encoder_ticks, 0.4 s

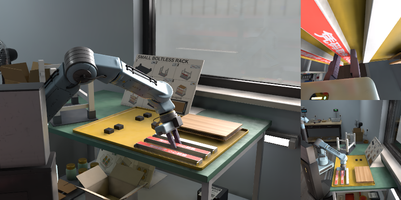R joints -51 -42 -127 97 -85 66 68, -47 -578 22, -31 -30 -90, 71 -71 -1, 25. Torso joints 413. Base. Camera -1157 -288 492, 95 -16 -26, -17 -99 0
1470,1574,602,3150,1084,2797,2827,25,413,0,0,2048

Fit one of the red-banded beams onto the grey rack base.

1484,1625,628,3148,1116,2828,2814,15,413,0,0,2048
